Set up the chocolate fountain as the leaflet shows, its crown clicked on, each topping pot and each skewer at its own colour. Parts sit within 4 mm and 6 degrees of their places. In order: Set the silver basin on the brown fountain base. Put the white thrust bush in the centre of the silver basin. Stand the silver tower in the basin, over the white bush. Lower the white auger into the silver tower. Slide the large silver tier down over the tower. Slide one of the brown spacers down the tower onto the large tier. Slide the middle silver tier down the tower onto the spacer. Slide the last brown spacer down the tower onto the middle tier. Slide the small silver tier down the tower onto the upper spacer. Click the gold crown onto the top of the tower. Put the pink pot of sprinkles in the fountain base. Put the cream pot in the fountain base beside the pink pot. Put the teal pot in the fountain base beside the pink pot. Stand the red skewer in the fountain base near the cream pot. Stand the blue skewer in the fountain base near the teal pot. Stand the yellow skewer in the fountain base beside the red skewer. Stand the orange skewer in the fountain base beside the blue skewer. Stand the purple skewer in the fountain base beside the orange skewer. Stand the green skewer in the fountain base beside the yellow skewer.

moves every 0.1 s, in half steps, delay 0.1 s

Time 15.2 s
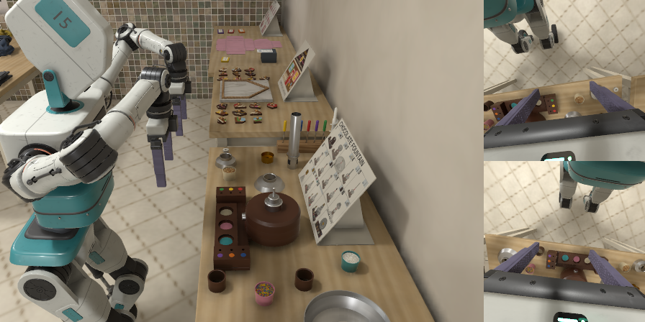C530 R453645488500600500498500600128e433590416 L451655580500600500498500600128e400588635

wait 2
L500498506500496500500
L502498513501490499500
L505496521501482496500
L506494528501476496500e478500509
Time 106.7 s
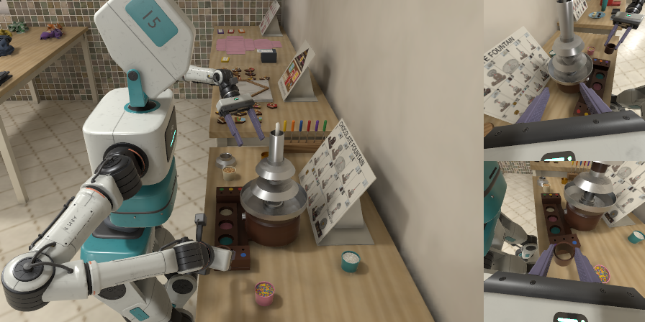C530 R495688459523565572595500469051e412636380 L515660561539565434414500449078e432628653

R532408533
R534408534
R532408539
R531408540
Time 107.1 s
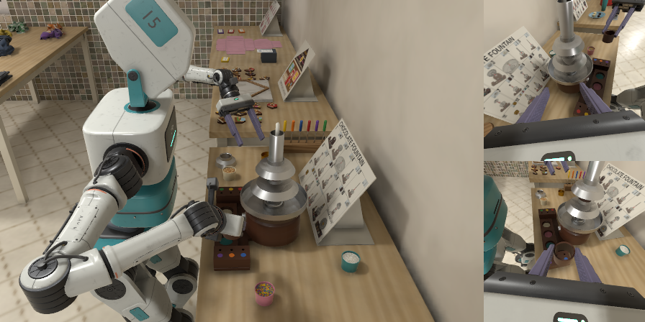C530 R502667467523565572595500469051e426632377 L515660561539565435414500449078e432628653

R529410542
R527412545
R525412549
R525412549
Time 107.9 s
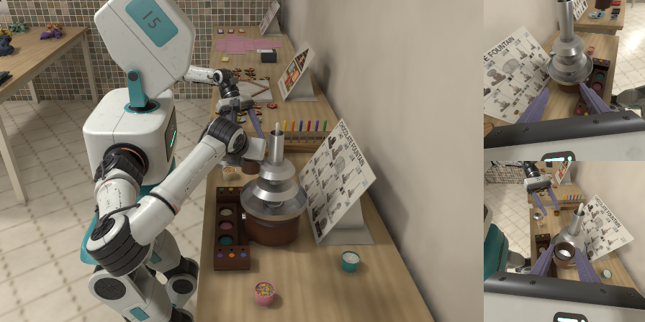C530 R515628488523565572595500469051e459610384 L515660561539565435414500449078e432628653

R543426557
R547432561
R551444568
R549458574e550452564
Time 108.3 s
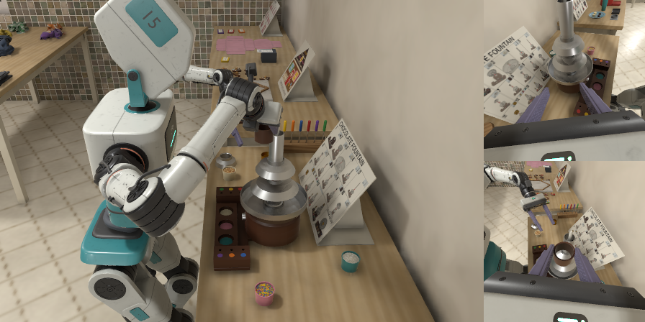C530 R525612501523565573595501470051e473597397 L515660561539565435414500449078e432628653

R538480574e540462557
R526496566
R515504542
R505502518
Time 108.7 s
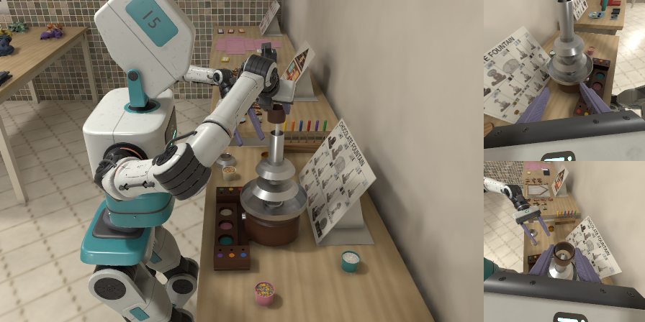C530 R532609517523565572595500470051e481591408 L515660561539565435414500449078e432628653

R502500504 L499500499
hold
hold
hold
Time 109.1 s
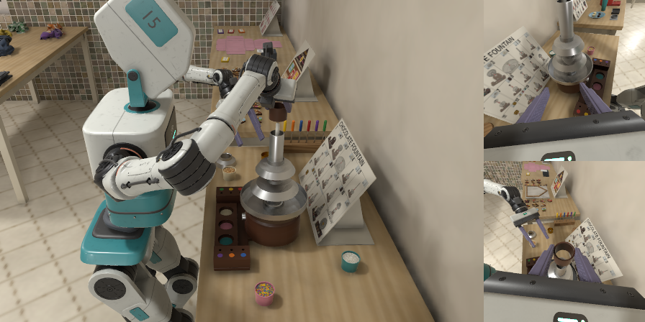C530 R533609518523564573595500469051e481591408 L515660560539565434414500449078e432628653

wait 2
R500512500
R500528500
R501542499
R500550497
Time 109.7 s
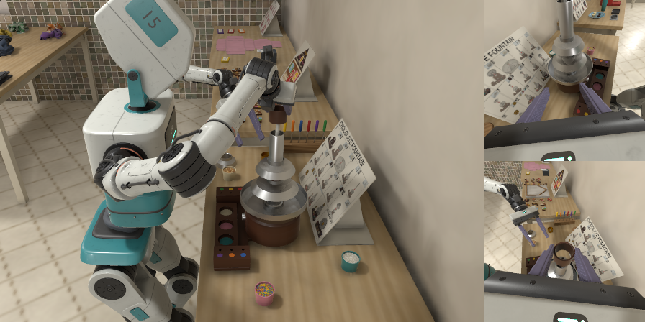C530 R533613518524564573595500469051e481594407 L515660561539565434414500449078e432628653

R499542499
R500530500
R500524500
R499528499
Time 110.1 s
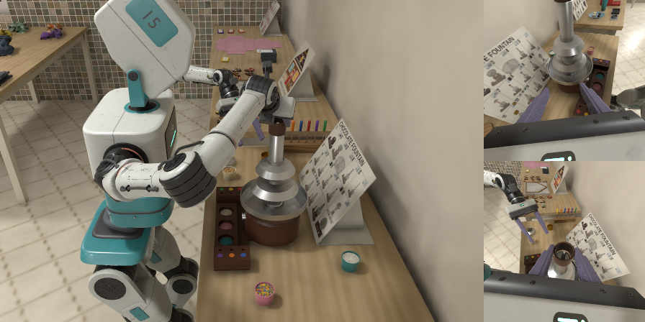C530 R533621517524564573595500469051e482597405 L515660561539565434414500449078e432628653

R500542500e498510493
R500556500e501514493
R500560500e503520491
R500562500e504520493
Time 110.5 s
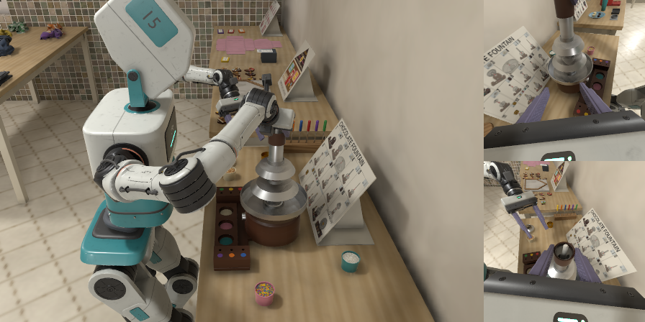C530 R533632518523564573595500469051e482600403 L515660561539565434414500449078e432628653

R500550500
R500534500
R500522500
R500512500
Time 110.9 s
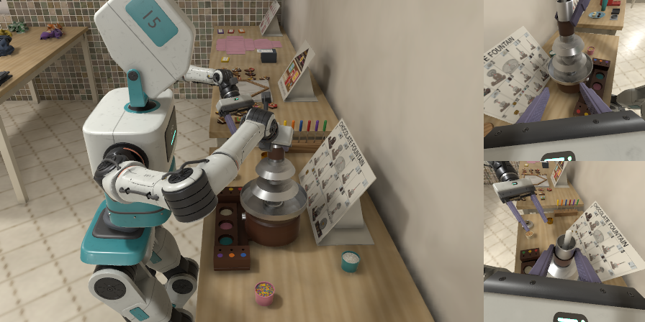C530 R533642518523564573595500469051e482603402 L515660560539565434414500449078e432628653

hold
R500502500
hold
hold
R500500500499500501520 L498504517500496500500
